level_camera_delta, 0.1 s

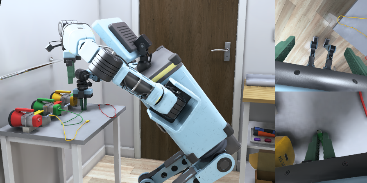R -336 609 2034, 0 100 0, 99 0 -15, 10. L -286 299 1456, 0 100 0, -12 0 99, 110. Base. Camera 621, 0 24 97, 100 1 0

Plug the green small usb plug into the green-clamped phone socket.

R500500500500500500490 B500500500
